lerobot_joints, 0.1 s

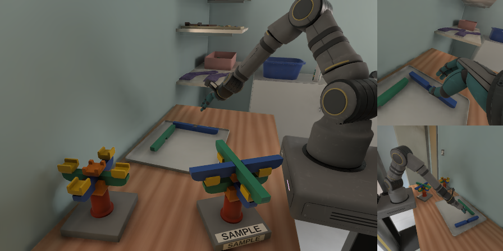R joints 58 36 22 111 39 -21 6, 489 -327 146, 58 6 -81, 11 -99 1, 33, tips 13 17 105, 18 62 106, 3 62 106. Torso joints 546. Base. Camera 304 604 492, 24 -88 -42, -96 -27 2
{"j1.pos": 57.7, "j2.pos": 36.1, "j3.pos": 22.2, "j4.pos": 111.2, "j5.pos": 39.4, "j6.pos": -21.2, "j7.pos": 6.5, "grip.pos": 40, "thumb_x.pos": 12.6, "thumb_y.pos": 16.7, "thumb_z.pos": 104.5, "index_x.pos": 17.9, "index_y.pos": 61.9, "index_z.pos": 105.5, "middle_x.pos": 3.2, "middle_y.pos": 61.8, "middle_z.pos": 105.5, "t1.pos": 546.0, "forward.pos": 0.0, "left.pos": 0.0, "turn_left.pos": 0.0}

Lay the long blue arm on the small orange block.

{"j1.pos": 60.6, "j2.pos": 46.1, "j3.pos": 23.8, "j4.pos": 109.0, "j5.pos": 34.3, "j6.pos": -31.5, "j7.pos": 14.7, "grip.pos": 41, "thumb_x.pos": 12.7, "thumb_y.pos": 16.4, "thumb_z.pos": 104.6, "index_x.pos": 17.8, "index_y.pos": 61.6, "index_z.pos": 105.8, "middle_x.pos": 3.3, "middle_y.pos": 61.8, "middle_z.pos": 105.7, "t1.pos": 546.0, "forward.pos": 0.0, "left.pos": 0.0, "turn_left.pos": 0.0}
